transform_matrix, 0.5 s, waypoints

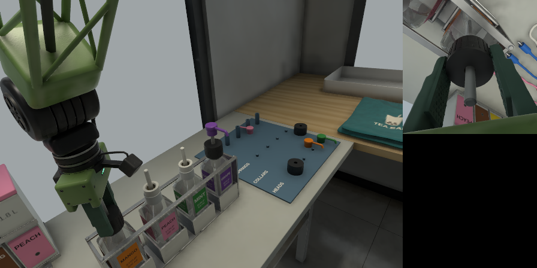R 810 267 166, 0 0 -100, -93 37 0, 45. Base. Camera 440 238 500, 78 -39 -49, -51 -85 -13
matrix: -0.370 -0.929 0.001 0.810 -0.929 0.370 0.002 0.267 -0.002 0.000 -1.000 0.166; gripper: 0.045
base: 0.000 0.000 0.000

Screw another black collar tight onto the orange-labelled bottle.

matrix: -0.759 -0.651 0.002 0.810 -0.651 0.759 0.001 0.267 -0.002 0.000 -1.000 0.166; gripper: 0.039
